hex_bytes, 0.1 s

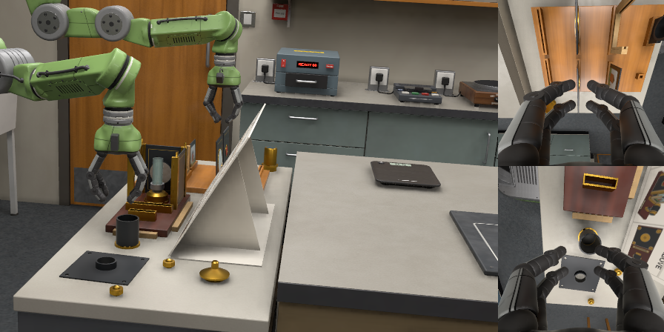R -248 427 1372, 0 100 0, 100 0 4, 42, tips 19 -29 147, 18 29 147, -18 29 147, -18 -29 147. L -53 364 1952, 3 100 -1, -99 3 14, 17, tips 18 16 146, 18 -16 146, -18 -16 146, -18 16 147. Base. Camera 543, 1 25 97, 100 -6 0

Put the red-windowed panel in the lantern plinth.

800800800800800800AAA8008008008008008008008008008008008007CB7E57F87F37F57EEDEE800800800800800800800800800800800800800800800
